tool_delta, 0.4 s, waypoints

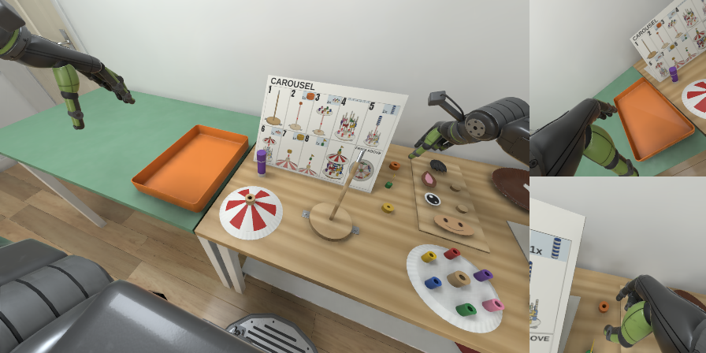R 462 368 466, -19 96 23, 65 -5 76, 31, tips 15 15 124, 15 78 126, 6 43 74, -10 40 66, -22 39 59. L -336 197 383, 0 100 -1, -36 -1 -93, 96, tips 15 12 123, 21 -106 124, 4 -106 125, -13 -107 122, -28 -104 102. Base. Head 21 46. Camera 498, 0 72 69, 100 0 0

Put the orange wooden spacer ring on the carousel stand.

R496546587491513540499t500500500i500500500m500500500r500500500l500500500 L500500500500500500500 B500500500
